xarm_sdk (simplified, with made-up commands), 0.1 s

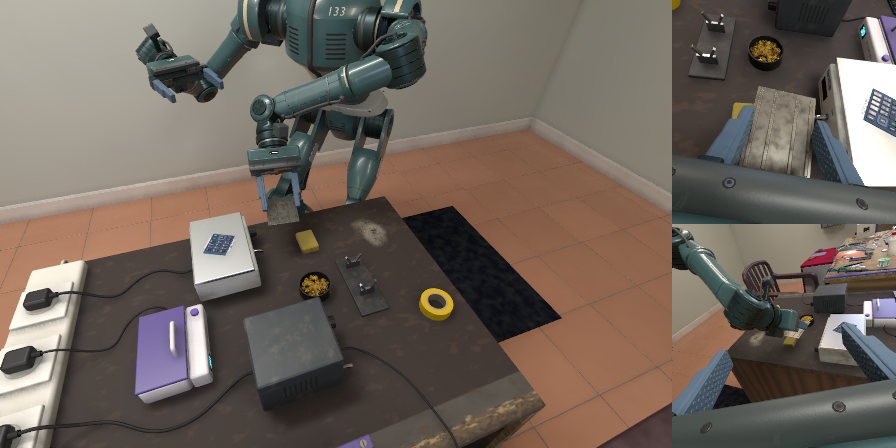R 451 -145 264, 34 92 -17, 94 -35 0, 110. L 563 137 106, 59 46 -66, 60 -80 -2, 59. Camera 1046 477 574, -68 -30 -67, -42 91 2
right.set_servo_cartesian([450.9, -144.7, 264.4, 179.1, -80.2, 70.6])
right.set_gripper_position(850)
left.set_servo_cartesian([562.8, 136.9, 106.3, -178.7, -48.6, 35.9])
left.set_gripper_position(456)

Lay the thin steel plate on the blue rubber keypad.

right.set_servo_cartesian([451.0, -144.7, 265.2, 179.3, -80.2, 70.4])
left.set_servo_cartesian([587.0, 100.7, 116.4, -178.7, -48.7, 27.0])
left.set_gripper_position(356)
